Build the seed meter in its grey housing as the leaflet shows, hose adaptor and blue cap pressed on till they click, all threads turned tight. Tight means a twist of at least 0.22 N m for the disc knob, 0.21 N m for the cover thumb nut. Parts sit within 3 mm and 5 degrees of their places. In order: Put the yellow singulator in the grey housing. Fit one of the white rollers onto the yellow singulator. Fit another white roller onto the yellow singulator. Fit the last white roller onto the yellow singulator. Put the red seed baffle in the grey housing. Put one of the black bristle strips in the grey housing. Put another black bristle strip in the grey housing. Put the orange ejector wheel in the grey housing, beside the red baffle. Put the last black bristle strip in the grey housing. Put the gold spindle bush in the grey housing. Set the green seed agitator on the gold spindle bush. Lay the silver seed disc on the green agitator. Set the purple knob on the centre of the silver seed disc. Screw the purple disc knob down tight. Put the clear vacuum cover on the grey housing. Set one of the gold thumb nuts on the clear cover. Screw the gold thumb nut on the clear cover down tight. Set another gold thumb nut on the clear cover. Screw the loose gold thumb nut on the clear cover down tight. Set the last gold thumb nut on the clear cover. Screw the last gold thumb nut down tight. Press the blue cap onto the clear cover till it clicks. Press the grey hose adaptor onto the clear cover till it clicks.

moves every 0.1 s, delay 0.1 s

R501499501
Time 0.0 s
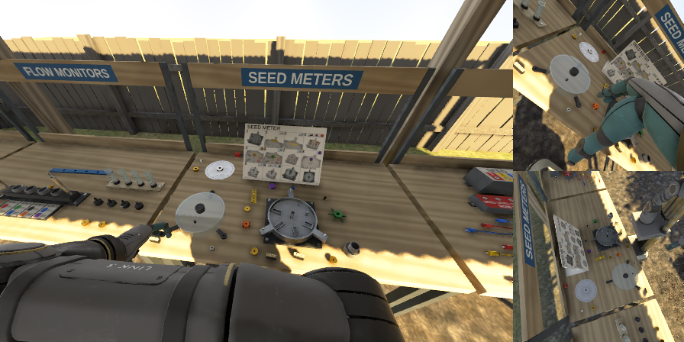C541 R445590288500600500519500598081t513490603i518589604m503590605e520552255 E511541

B501503501
B503512502
R501500501 B506526504
B508539506
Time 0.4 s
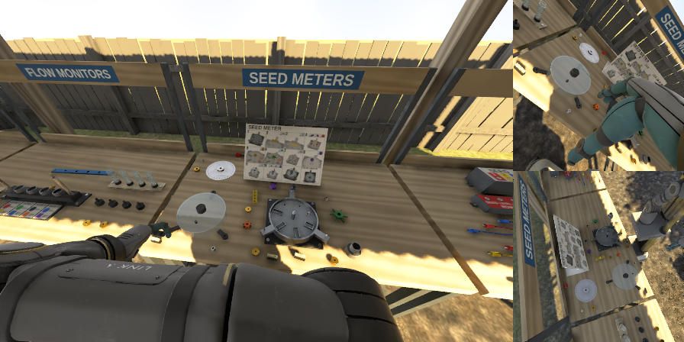C541 R444590288500600500519500598081t513490603i518589604m503590605e520552255 E511541

B511550509
B513558510
B514565511
B515568511
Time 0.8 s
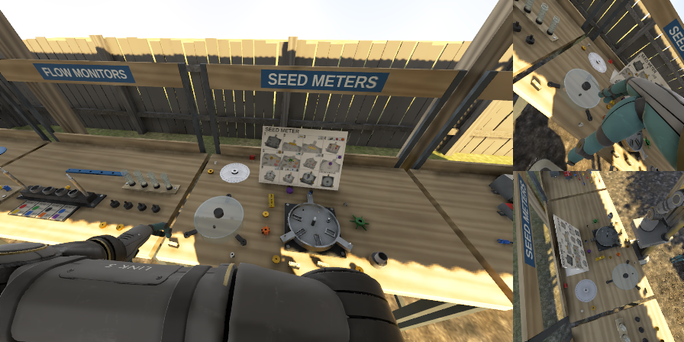C541 R445590288500600500519500598081t513490603i518589604m503590605e523552254 E511541

B515569512
B514566512
B513561511
B511553509
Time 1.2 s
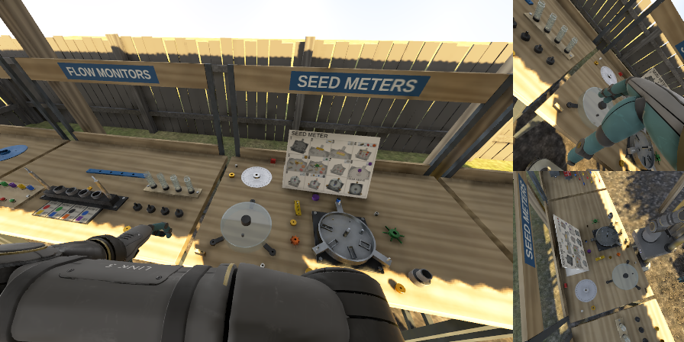C541 R445590288501600500519500598081t513490603i518589604m503590605e524552254 E511541

B510542507
B507530505
B504517503
hold
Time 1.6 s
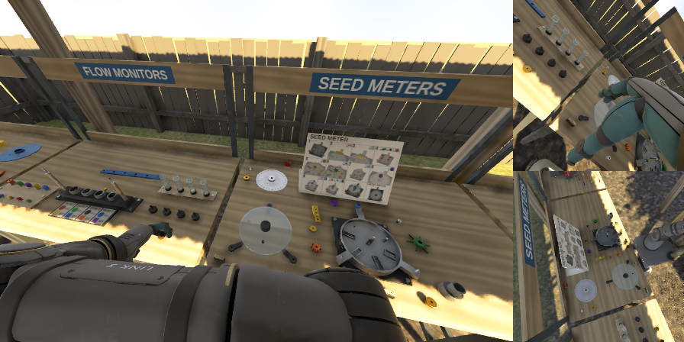C541 R445590288501600500519500598081t513490603i518589604m503590605e522551254 E511541

hold
hold
hold
hold
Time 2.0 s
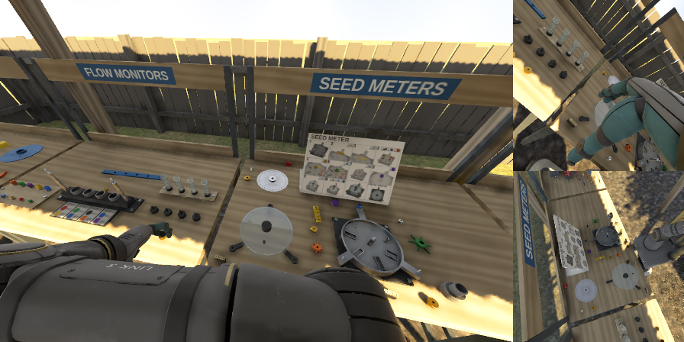C541 R445590288501600500519500598081t513490603i518589604m503590605e520552255 E511541

hold
Ri501500500
Rm501500500
Ri502500500m502500500
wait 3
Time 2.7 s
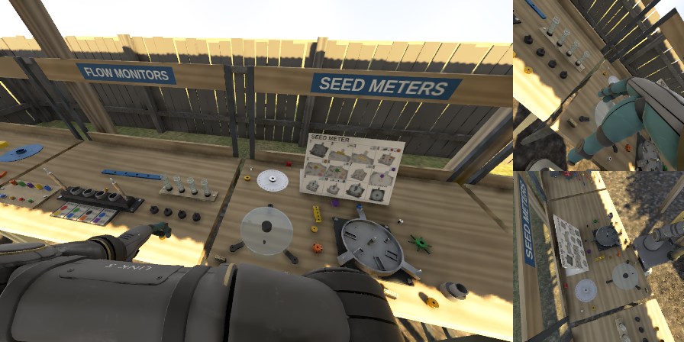C541 R445590288501600500519500598081t513490603i520589604m505590605e520552255 E511541

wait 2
R509495505500497500500t500505501i500492501m500494500
R518492511500494500500t500511501i500486501m500489500
R535490522500487500500t500512501i500486501m500488500
R550493531500482500500t500512500i500489500m500488500
R562501539501477500500t500511500i500489500m500488500
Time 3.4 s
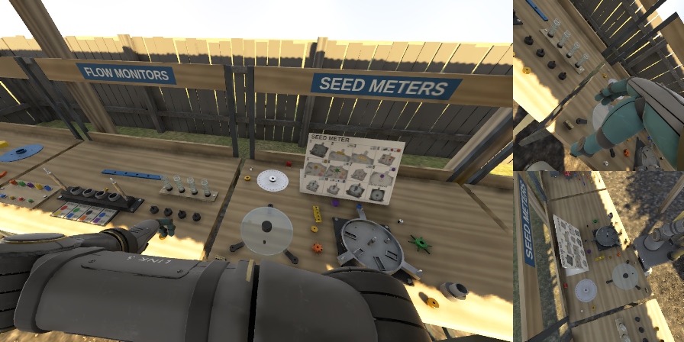C541 R452588292501600500510500600063t513501605i520575606m505578605e532548253 E511541

R568511542501475500500t500512500i500491500m500488500
R570524543501474500500t500504500i500499500m500498500
R570534543501474500500i500498500m500499500
R570541543500473500500t500503500m500497500e553512486
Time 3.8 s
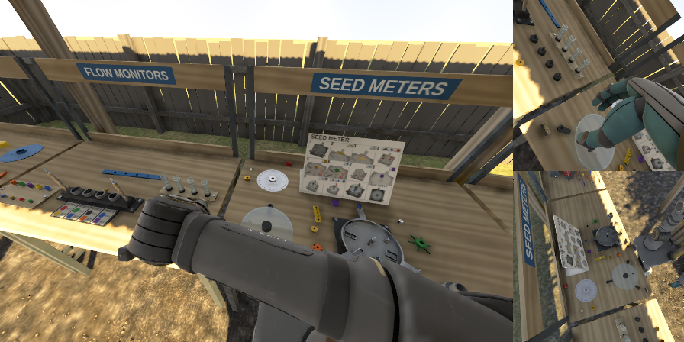C541 R474593306500600501480499598044t513511605i520567606m505568605e555548245 E511541

R570544543500473500500i500496499m500496499e547513494
R569546543500473500500t500501500i500499500m500498500e542514503
R569546544501474500500t500502500i500498500m500499500e539514510
R569546544501474500500t500507499i500497500m500496500e540518521
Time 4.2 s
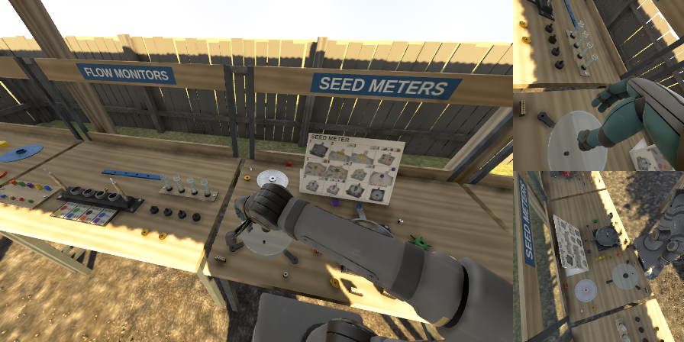C541 R498608321499600501450499587040t513513605i520564605m505566605e571553244 E511541

R570545544501474500500t500502500i500499500m500499500e545524531
R571546544501473500500i500501500e550534538
R571547544501474500500t500497500e552545542
R571548544501474499500t500498500i500502500e549555543
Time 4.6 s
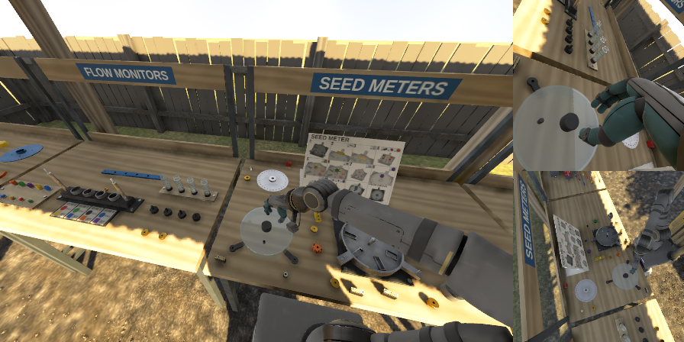C541 R518621333497600501428497570035t513516604i520563605m505564605e583559253 E511541

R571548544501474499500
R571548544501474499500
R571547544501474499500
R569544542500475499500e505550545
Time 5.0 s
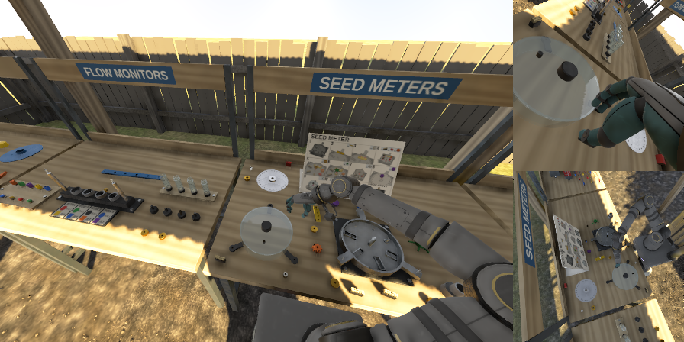C541 R542637348496600501410496544038t513514604i520565605m505564605e598580267 E511541

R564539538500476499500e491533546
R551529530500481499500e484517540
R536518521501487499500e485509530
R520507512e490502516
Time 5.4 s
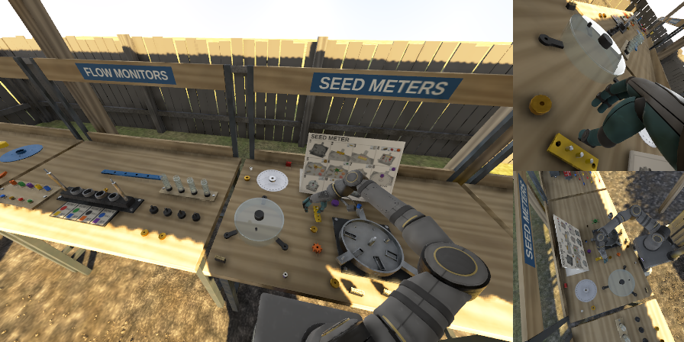C541 R565653362495600500401495514038t513514604i520565605m505564605e596595285 E511541

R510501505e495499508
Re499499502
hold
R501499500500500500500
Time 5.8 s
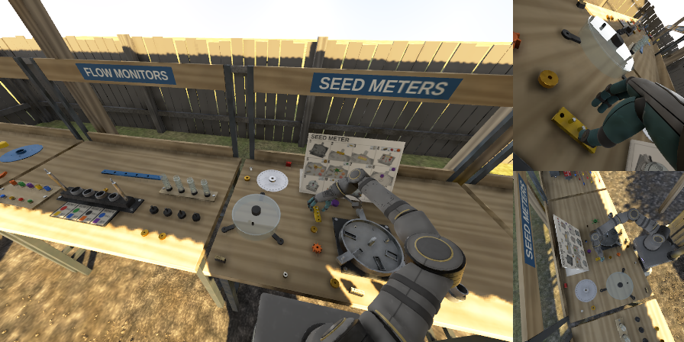C541 R568654364496600500401496511038t513514604i520565605m505564605e596596287 E511541

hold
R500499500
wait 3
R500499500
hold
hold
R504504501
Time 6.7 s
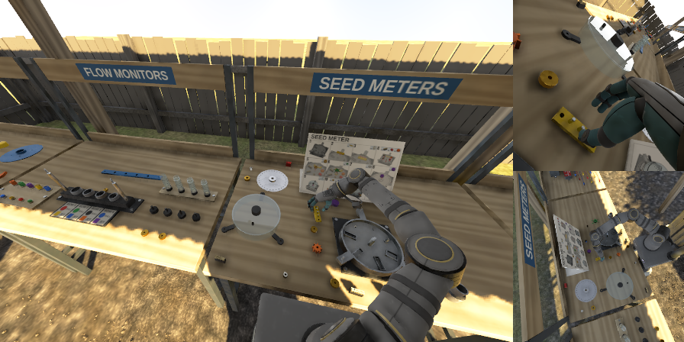C541 R568654364496600500401496511038t513514604i520565605m505564605e596596287 E511541

R507509502500499500500
R507513502
R504514502e498504503
R501514500e497499504
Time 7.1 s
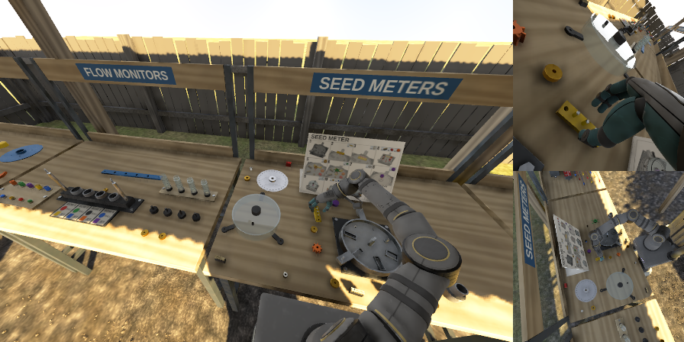C541 R570657365496600500401496510038t513514604i520565605m505564605e595598288 E511541

R501513500t500503500i500497500m500497500
R500511500t500504500i500498500m500499500
R500508500t500508499i500496499m500497499
Rt500502500i500499500m500499500
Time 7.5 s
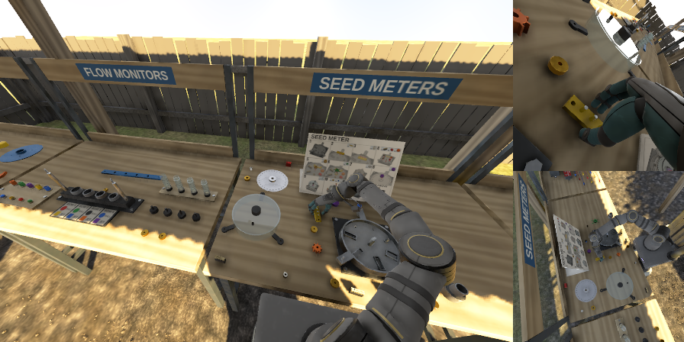C541 R570661365496600500401496510032t513518604i520562605m505563605e595598289 E511541

Rt500499500
R501500500
Rt500503500i500495500m500496500
Rm500495500
Ri500495500
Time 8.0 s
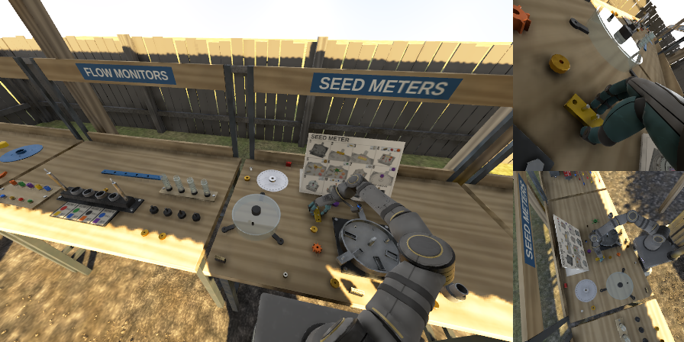C541 R570662365496600500401496510028t513519604i520560605m505560605e595598289 E511541

Rt500504500i500495500m500495500
Ri500495500m500495500
Rt500499500i500495500m500495500
Rt500503499i500499499m500499499
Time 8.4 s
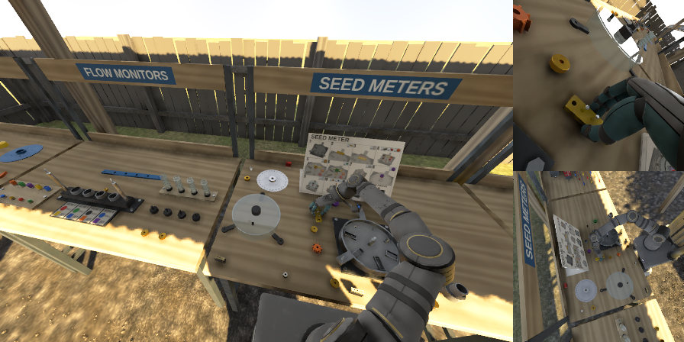C541 R570662365496600500401496510021t513521605i520554606m505555606e595598289 E511541

Rt501509498i499497499m500498499
Rt501515496i499496498m500497498
Ri499495498m500495498
Ri499493498m500494498
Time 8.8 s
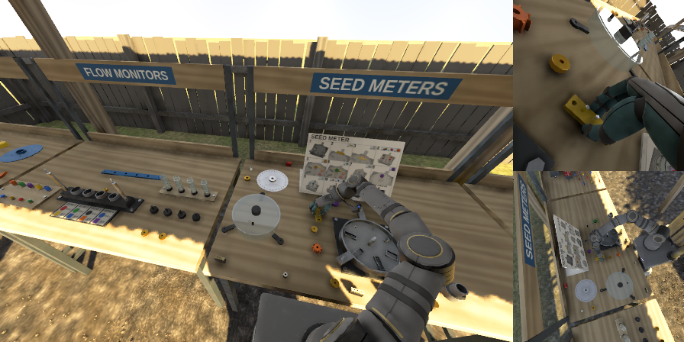C541 R570662365496600500401496510019t513523604i520555605m505555605e595598289 E511541

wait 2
R496492504500506500500
R490483509500514500500
R481465518500528500500
R473452525500540500500
